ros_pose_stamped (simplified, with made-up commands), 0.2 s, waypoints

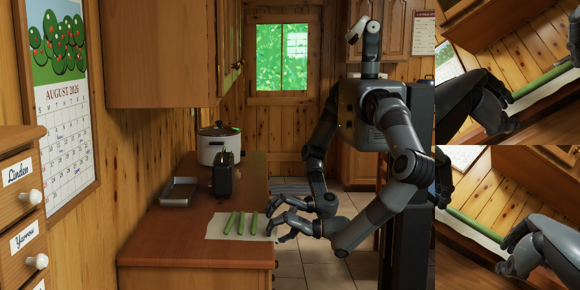R 409 60 909, 78 8 -62, 62 -4 78, 24, tips 17 17 124, 24 57 126, 6 59 126, -14 58 121. L 426 228 912, 76 -21 -61, -61 5 -79, 26, tips 17 -16 124, 25 -59 125, 6 -58 125, -14 -62 121. Base. Camera 606 1682 1519, 0 -98 -20, -100 0 -2
right_pose: {position: {x: 0.4089, y: 0.0604, z: 0.9091}, orientation: {x: 0.638, y: 0.634, z: 0.339, w: 0.276}}
right_gripper: {position: 0.0241}
right_thumb: {thumb_x: 0.0168, thumb_y: 0.0171, thumb_z: 0.1239}
right_index: {index_x: 0.0243, index_y: 0.0566, index_z: 0.1257}
right_middle: {middle_x: 0.0056, middle_y: 0.0588, middle_z: 0.1258}
right_ring: {ring_x: -0.0136, ring_y: 0.0584, ring_z: 0.1210}
left_pose: {position: {x: 0.4257, y: 0.2282, z: 0.9122}, orientation: {x: -0.584, y: 0.681, z: -0.367, w: 0.246}}
left_gripper: {position: 0.0263}
left_thumb: {thumb_x: 0.0170, thumb_y: -0.0155, thumb_z: 0.1236}
left_index: {index_x: 0.0245, index_y: -0.0585, index_z: 0.1248}
left_middle: {middle_x: 0.0056, middle_y: -0.0582, middle_z: 0.1248}
left_ring: {ring_x: -0.0139, ring_y: -0.0620, ring_z: 0.1206}
base: {forward: 0.0000, left: 0.0000, turn_left: 0.000}

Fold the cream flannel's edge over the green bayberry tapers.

right_pose: {position: {x: 0.4068, y: 0.0598, z: 0.9110}, orientation: {x: 0.638, y: 0.635, z: 0.339, w: 0.275}}
right_gripper: {position: 0.0165}
right_thumb: {thumb_x: 0.0169, thumb_y: 0.0170, thumb_z: 0.1239}
right_index: {index_x: 0.0235, index_y: 0.0490, index_z: 0.1248}
right_middle: {middle_x: 0.0056, middle_y: 0.0508, middle_z: 0.1248}
right_ring: {ring_x: -0.0136, ring_y: 0.0534, ring_z: 0.1210}
left_pose: {position: {x: 0.4244, y: 0.2283, z: 0.9151}, orientation: {x: -0.583, y: 0.682, z: -0.367, w: 0.245}}
left_gripper: {position: 0.0217}
left_thumb: {thumb_x: 0.0169, thumb_y: -0.0160, thumb_z: 0.1236}
left_index: {index_x: 0.0235, index_y: -0.0525, index_z: 0.1248}
left_middle: {middle_x: 0.0056, middle_y: -0.0532, middle_z: 0.1248}
left_ring: {ring_x: -0.0139, ring_y: -0.0580, ring_z: 0.1206}
